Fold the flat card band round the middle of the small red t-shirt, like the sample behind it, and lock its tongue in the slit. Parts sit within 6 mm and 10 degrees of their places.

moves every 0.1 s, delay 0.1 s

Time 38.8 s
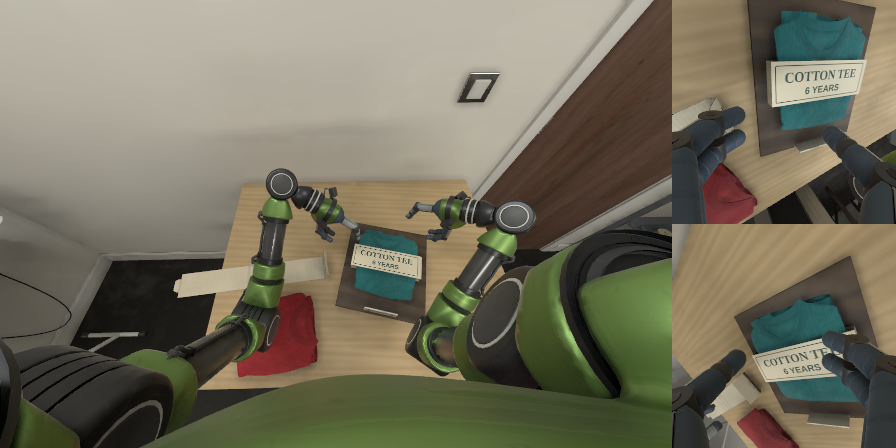C558 R565650340464590523576543450069t500456645i512542647m488542646e558656260 L506650331540591487586458472070t500544646i512457647m488457647e452650270

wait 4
R499499499 L499500499
R498499499 L498500499
hold
L498500499500501500500
hold
hold
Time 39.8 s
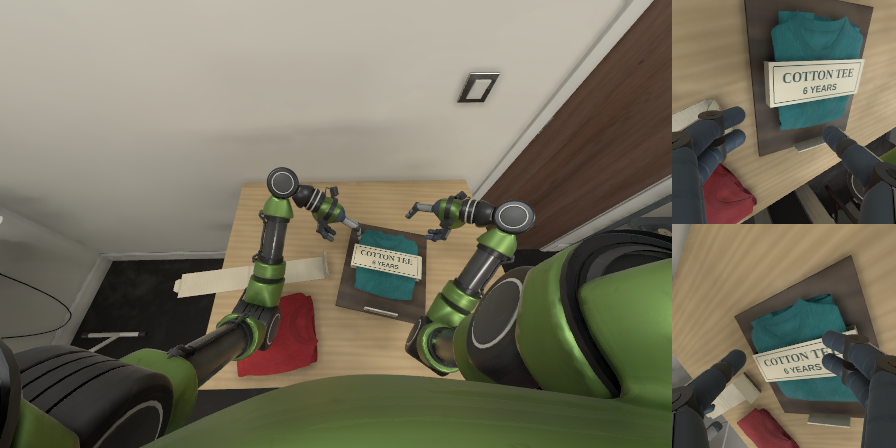C558 R565650340464590523576543450069t500456645i512542647m488542646e558656260 L506650331540591487586458471070t500544646i512457647m488457647e452650270

hold
L500499498 B497500501
B487501503
B474502506
B461503508
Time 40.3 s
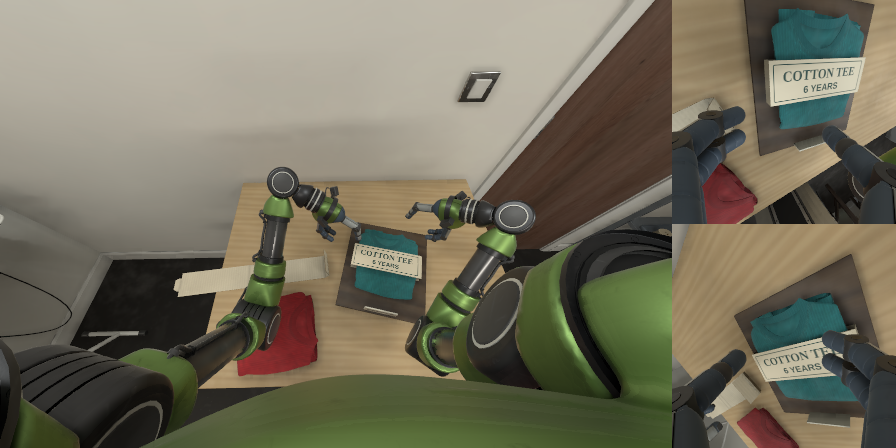C559 R565650339464591523576542450069t500456645i512542647m488542646e558656258 L506650330540591486586458471070t500544646i512457647m488457647e452650269

B450503511
B441503513
B437504514
B436504514
B439504514
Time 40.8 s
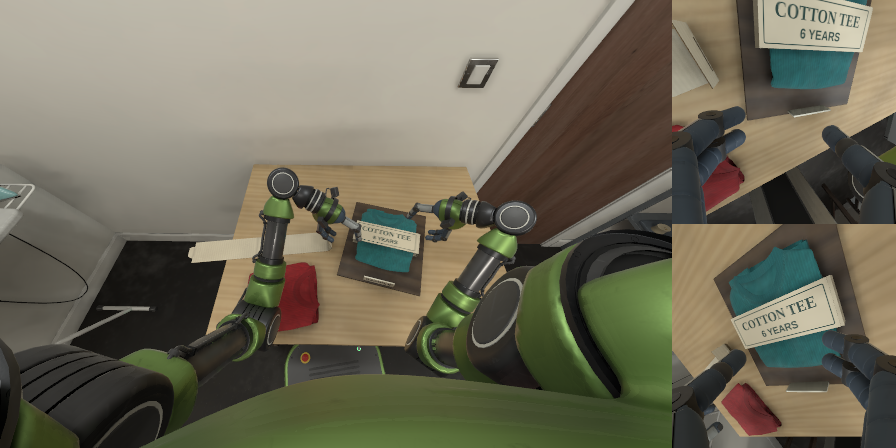C558 R565650340464590523575543450069t500456645i512542647m488542646e558656257 L506650331540591487586458471070t500544646i512457647m488457647e452650267

B444503513
B453503511
B463502508
B476502505
B489501503
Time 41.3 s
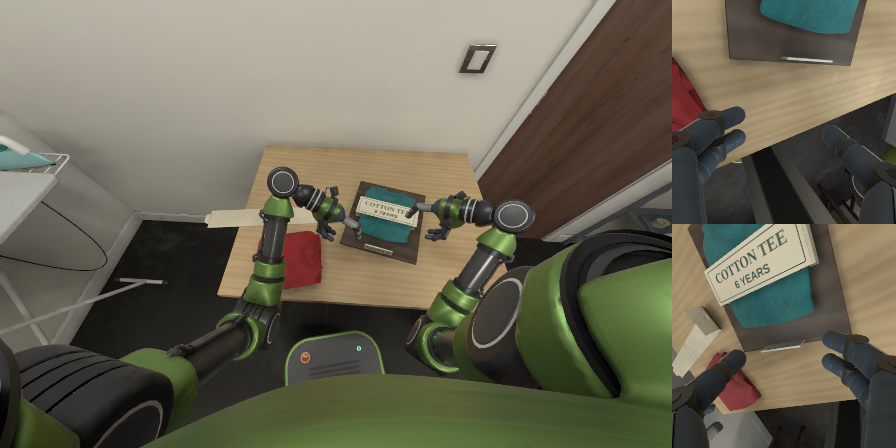C558 R564649341464590524576543450069t500456645i512542647m488542646e558656261 L506650332540591487586458471070t500544646i512457647m488457647e452650271

B499506503
B503517506
B505532511
L494499498 B505544517
B506554521
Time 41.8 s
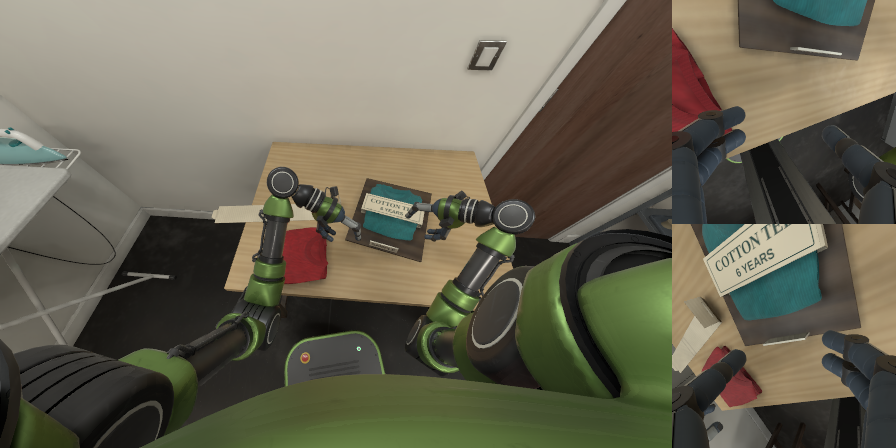C559 R563650340464590523575543450069t500456645i512542647m488543646e555656259 L505650331539591486586459471070t500544646i512457647m488457647e449650270

R497498497 B506561523
B507564523
B507563523
B507558522
B506552520
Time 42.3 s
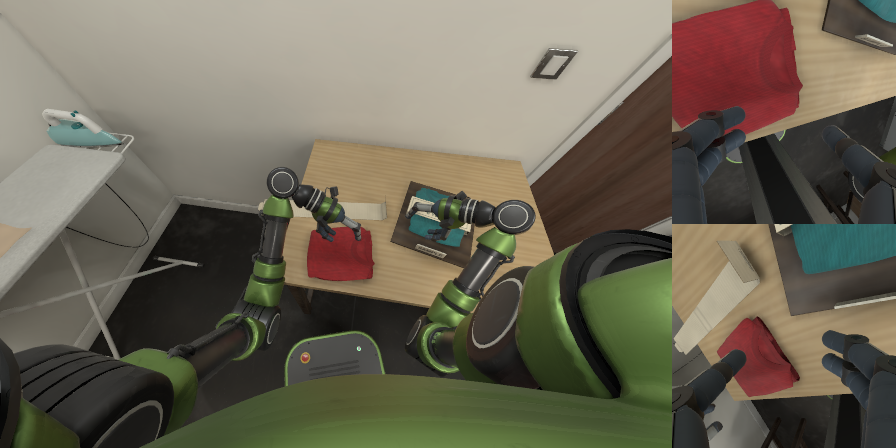C558 R565650340464591523576542450069t500456645i512542647m488543646e555656260 L507650331540591487586458471070t500544646i512457647m488457647e449650270

B505543517
B504531512
B503517507
hold
hold
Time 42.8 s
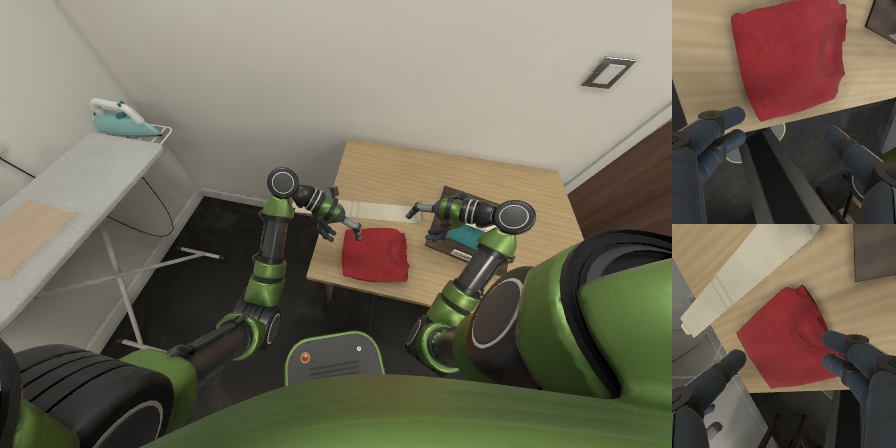C558 R566649340465591523576542450069t500456645i512542647m488543646e560656260 L507650331540591487586458471070t500544646i512457647m488457647e454650271

hold
hold
hold
hold
hold
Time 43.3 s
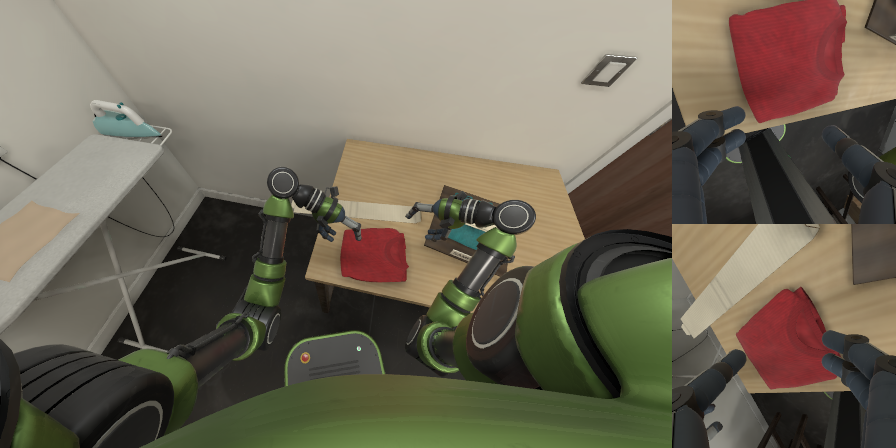C558 R565650340464590523576543450069t500456645i512542647m488543646e558656260 L506650331540591487586458471070t500544646i512457647m488457647e452650270

hold
hold
R500500499 L500501499
R500502500 L500503500
R500508500 L500509500
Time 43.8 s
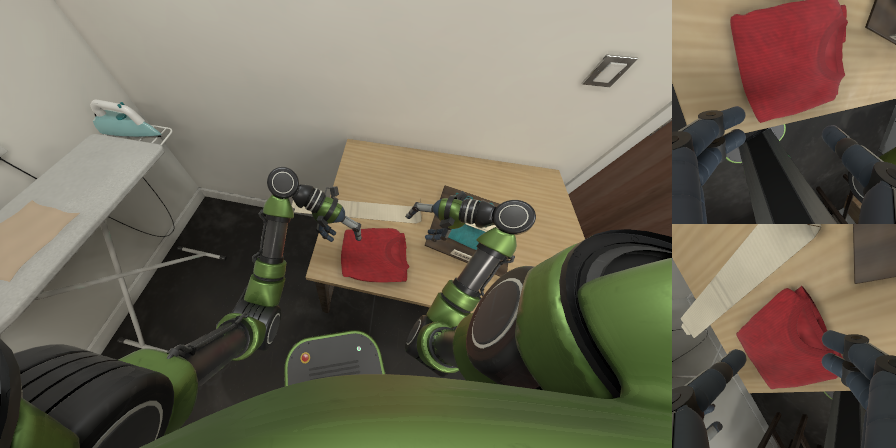C558 R565650340464590523576543450069t500456645i512542647m488543646e558656260 L506650331540591487586458471070t500544646i512457647m488457647e452650270

R501515501 L500515501
R501523501 L501522501
R501528501 L501528501
R501533500 L501532500
R500535499 L500535499
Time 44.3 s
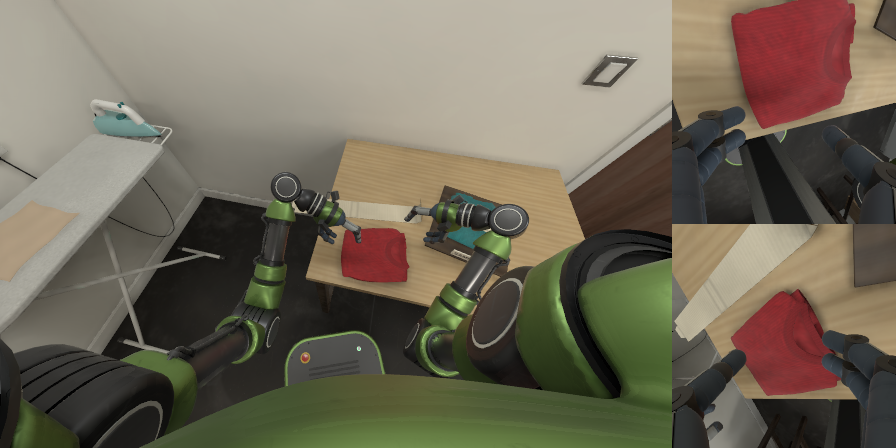C558 R565656341464590523575543450069t500456645i512542647m488543646e556656257 L507656332540591487586458471070t500544646i512457647m488457647e451650268

R500536498 L500535498
R500535497 L500534498
R500530497 L499530497
R499525497 L499525497
R499516497500500499500 L499516498
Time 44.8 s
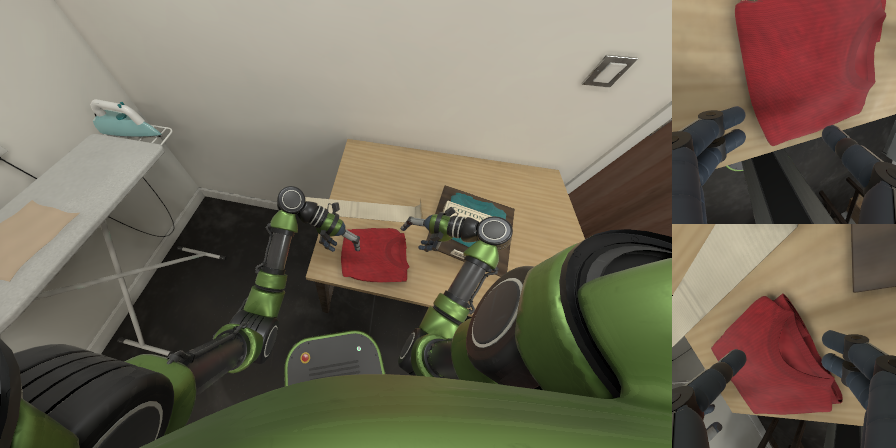C558 R566671340464590523575543450069t500456645i512542647m488543646e553656252 L507670331540591486586458471070t500544646i512457647m488457647e450652264

hold
hold
hold
hold
R499505499 L500507499500499500500
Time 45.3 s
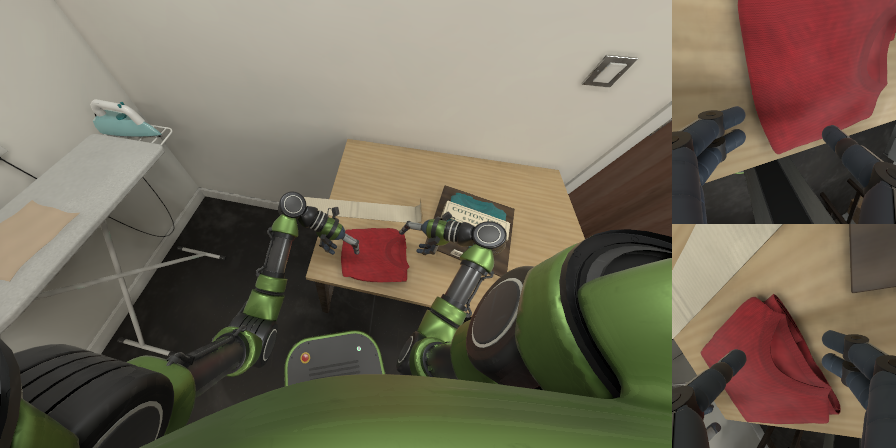C558 R565675340465591523576542450069t500456645i512542647m488543646e552656250 L507675331540591487586458471070t500544646i512457647m488457647e450653262

R497512499 L500513499
R497517499 L500518498
R497518499 L500518499
R497516500 L502516499
R496513500 L503513499
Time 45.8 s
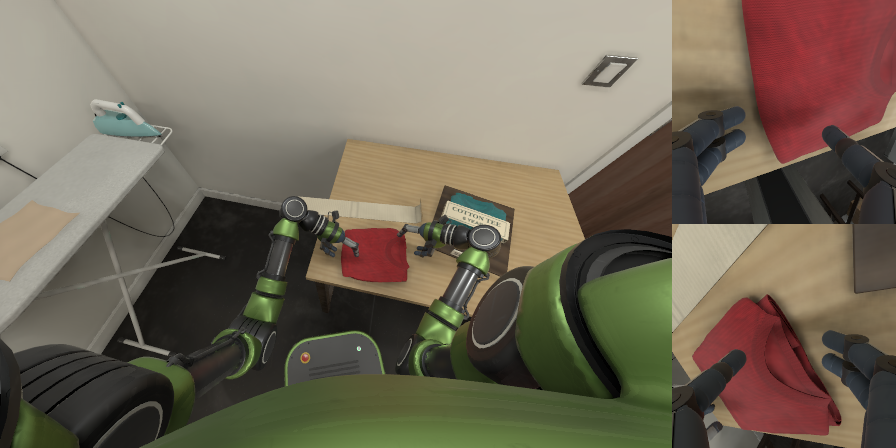C558 R565681340465591523576542450069t500456645i512542647m488543646e550656249 L507681331540591487586458472070t500544646i512457647m488457647e450653261

R494509500 L505509499
R492505499 L507505498
R490502499 L509502498
R489500499 L510500498
R489499499 L510500499
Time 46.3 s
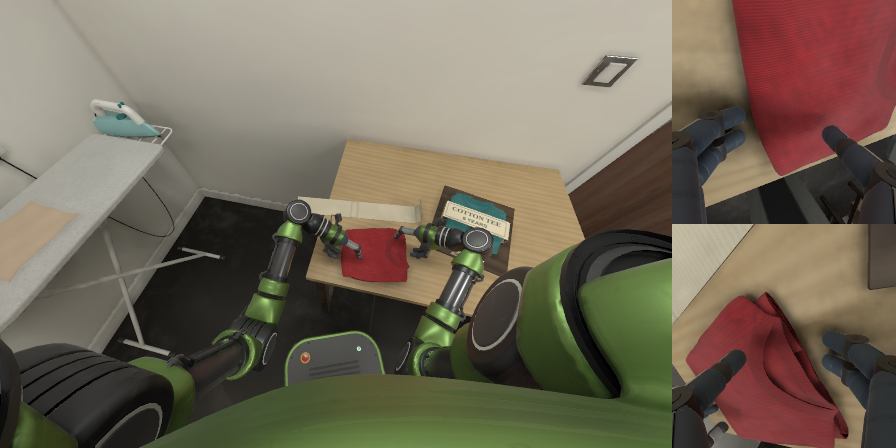C558 R562683340465591523576542450069t500456645i512542647m488543646e549656247 L510683331540591487586458472070t500544646i512457647m488457647e450653261

R489499500 L510500499
R489499500 L511500499
R488500500 L512500498500500499500i500503500
R487500499m500494501 L513500498i500506501
R486501499m500490501 L513501498i500509501
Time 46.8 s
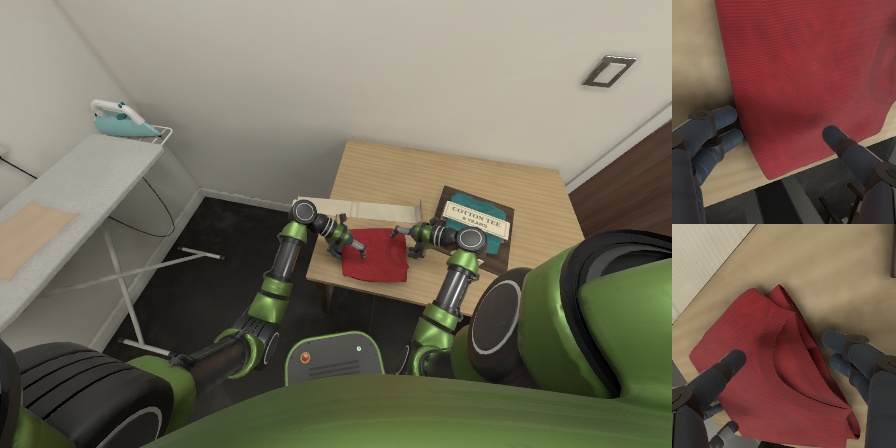C558 R559683341466591523576541450073t500456645i512542647m488551646e549656246 L514683331539591487587459472076t500544646i512449645m488454646e451653261

R486502499m500487501 L513501499i500512501m500505500
R486502499500501502500m500483501 L513502499i500516501m500507500
R486502499m500479501 L514502498i500519502m500510501
R486502499m500476501 L514502498i500521502m500512501
R488500498i500497500m500473501 L513500498i500524502m500514501
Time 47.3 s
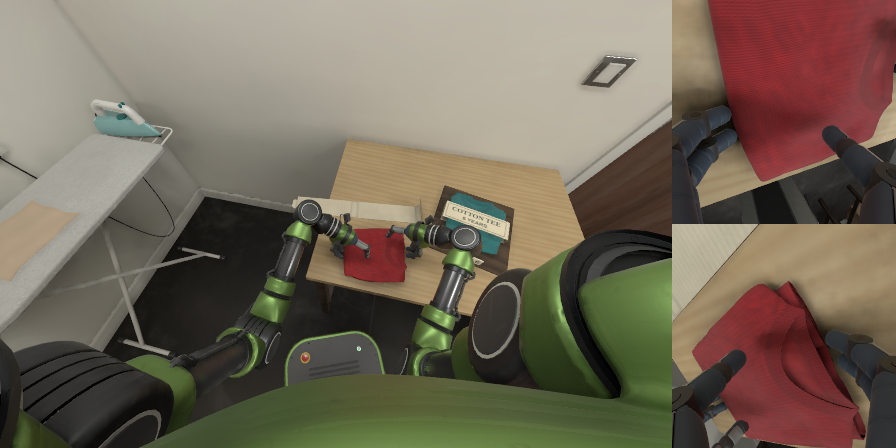C558 R555682341467592523578540451078t500456645i512546647m488557645e549656245 L517683331538592488588460473081t500544646i512445645m488448646e452653262

R489498498i500495500m500470501 L511498498i500527501m500516500
R490494498m500467500 L509494498i500530501m500518500
R491489499i500494500m500464499 L508489498i500532500m500520500
R492485499m500462498 L507484498i500533499m500520499
R492483498i500493499m500460497 L507482498i500533498m500519499
